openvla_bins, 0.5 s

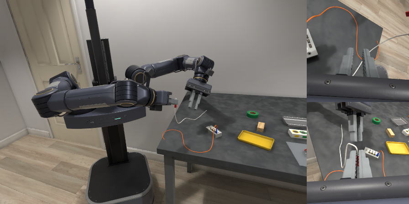R 84 -1 672, 76 12 64, 65 -3 -76, 3. L 182 20 762, -32 92 -24, -94 -33 -3, 16. Camera 445, -6 -92 -38

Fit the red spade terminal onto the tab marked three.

130 124 118 186 149 162 0 154 130 142 117 95 66 134
